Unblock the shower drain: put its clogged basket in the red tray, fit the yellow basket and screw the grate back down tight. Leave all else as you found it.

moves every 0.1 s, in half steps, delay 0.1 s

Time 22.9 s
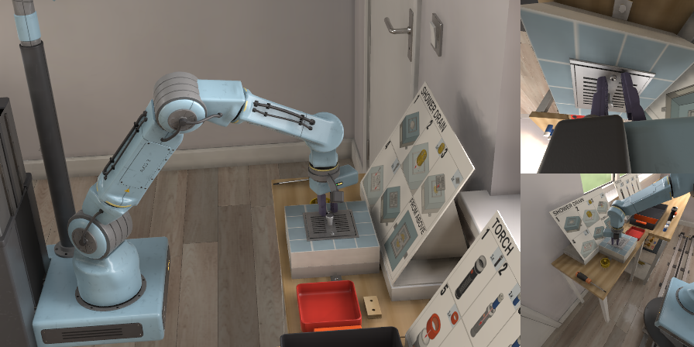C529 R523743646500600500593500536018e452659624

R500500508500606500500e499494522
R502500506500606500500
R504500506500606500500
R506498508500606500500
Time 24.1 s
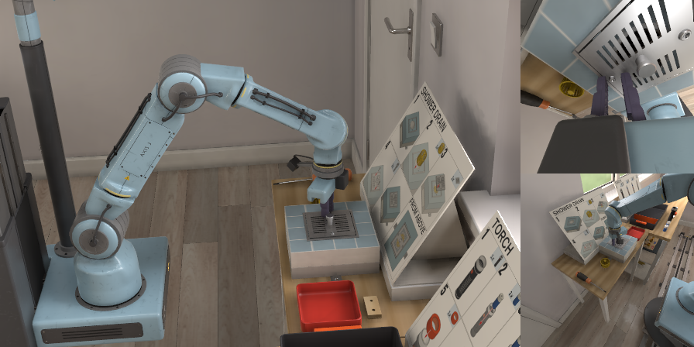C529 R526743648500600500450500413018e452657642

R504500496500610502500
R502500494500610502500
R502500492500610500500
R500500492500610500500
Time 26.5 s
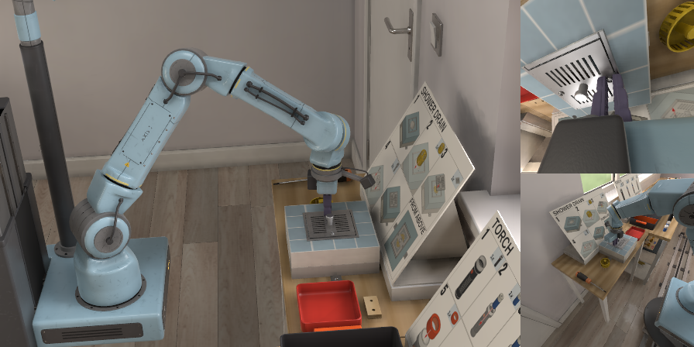C529 R525743646500600500502500600007e453660666

R504500500500390500500
R504500500500388500500
R502500502500388500500
R502500502500388500500
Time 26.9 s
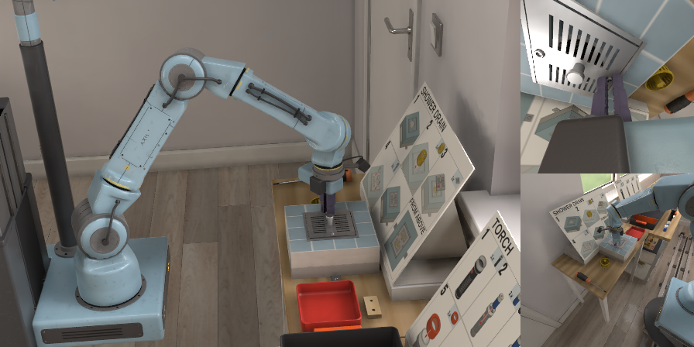C529 R526743646500600500427500568007e452658659

R502500502500390500500
R500500502500392500500
R500500504500390500500
R498500502500390500500
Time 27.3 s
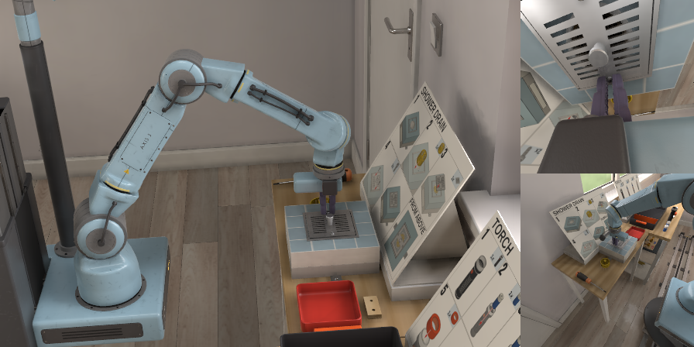C529 R526743647500600500400500490007e452657652

R498500502500390500500
R498500502498390500500
R496500502498390500500
R496500500500390500500
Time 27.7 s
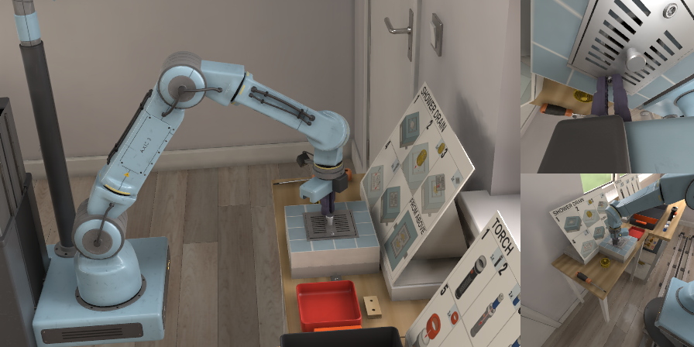C529 R526743648500600500441500419007e452657647

R496500500500390500500
R496500500500392498500
R494500498500390498500
R494500498500390500500
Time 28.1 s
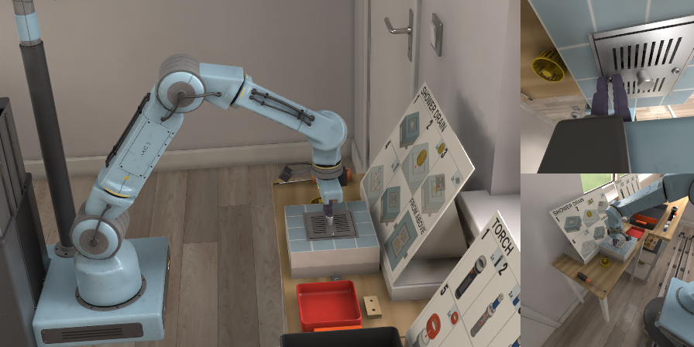C529 R525743648500600500521500402007e452656641

R496500496500392500500
R496500496500394500500
R496500494498396500500
R496500494498398500500
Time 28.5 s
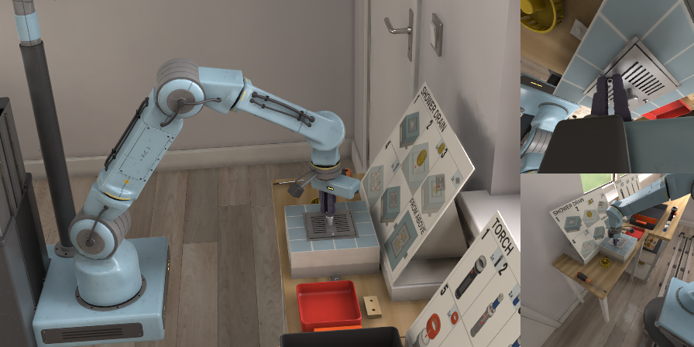C529 R524743647500600500586500449007e452657635

R498500494500396500500
R498500494500396500500
R498500494500396500500
R500500494500396500500e504508464
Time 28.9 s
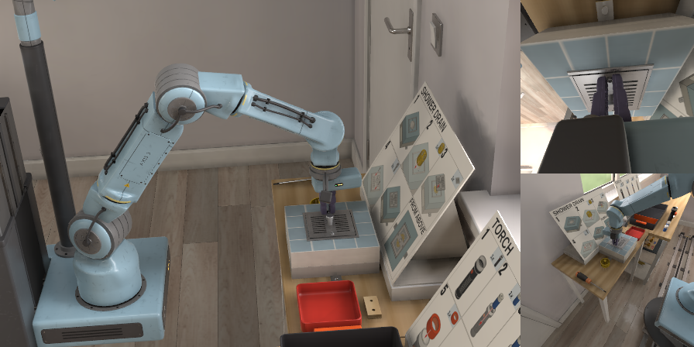C529 R524743647500600500597500526007e452658630

R500500494500396500500
R500500494500396500500
R502500494500406500500e508514466
R502500494500420502500
